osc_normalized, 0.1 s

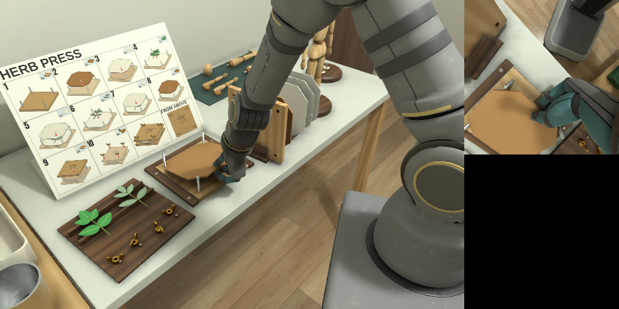R 450 -186 48, 77 -36 -53, -46 26 -85, 0, tips 12 33 104, 18 44 106, 3 46 105. Base. Camera 186 409 586, 29 -74 -61, -94 -34 -2

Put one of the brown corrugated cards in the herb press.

[-0.004, -0.004, -0.018, 0.000, 0.000, 0.000, 1.00, 0.000, 0.000, 0.000, 0.000, 0.000, 0.000, 0.000, 0.000, 0.000, 0.000, 0.000, 0.000]
